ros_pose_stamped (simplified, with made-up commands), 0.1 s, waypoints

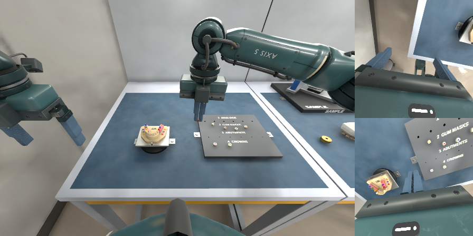R 428 -63 94, -1 0 -100, -14 -99 0, 2. L 311 277 124, 0 0 -100, 0 -100 0, 110. Base. Head 0 40. Camera 114 0 350, 77 0 -64, 0 -100 0
right_pose: {position: {x: 0.4276, y: -0.0631, z: 0.0936}, orientation: {x: 0.998, y: -0.069, z: -0.004, w: 0.000}}
right_gripper: {position: 0.0024}
left_pose: {position: {x: 0.3113, y: 0.2766, z: 0.1240}, orientation: {x: -1.000, y: 0.000, z: 0.000, w: 0.000}}
left_gripper: {position: 0.1100}
base: {forward: 0.0000, left: 0.0000, turn_left: 0.000}
head: {pan: 0.001, tilt: 0.697}

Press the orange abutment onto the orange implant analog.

right_pose: {position: {x: 0.4297, y: 0.0091, z: 0.0991}, orientation: {x: 0.998, y: -0.065, z: -0.007, w: -0.003}}
right_gripper: {position: 0.0000}
left_pose: {position: {x: 0.3111, y: 0.2768, z: 0.1239}, orientation: {x: -1.000, y: 0.000, z: 0.000, w: 0.000}}
base: {forward: -0.0001, left: 0.0000, turn_left: 0.000}
head: {pan: 0.005, tilt: 0.698}
